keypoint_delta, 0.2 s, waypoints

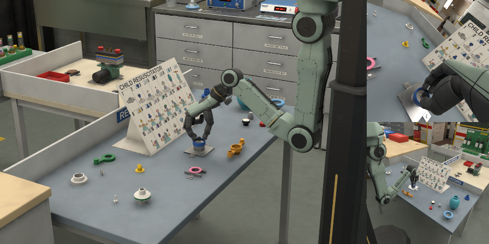R 44 927 2059, 0 100 0, -99 0 10, 21, tips 19 36 149, 31 76 150, 8 76 150, -14 49 76. Base. Camera 994, -1 39 92, 100 2 0

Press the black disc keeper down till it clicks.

R501492500494500500502500500t500500500i500500500m500500500r501499503 B500500500
